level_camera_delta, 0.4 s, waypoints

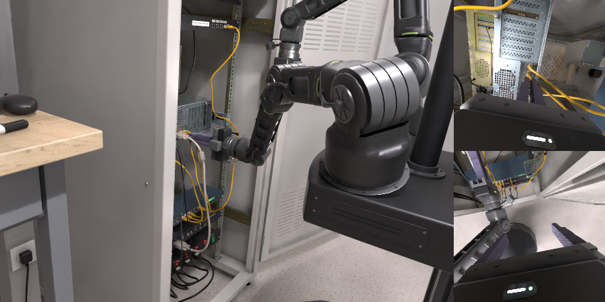R 205 223 1200, 0 100 0, 54 0 84, 110. L -88 383 1236, -84 3 54, -1 100 -7, 7. Camera 1111, 3 33 95, 100 -8 0

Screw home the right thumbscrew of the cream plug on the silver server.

R500500500500500500500 L496505500446502534493
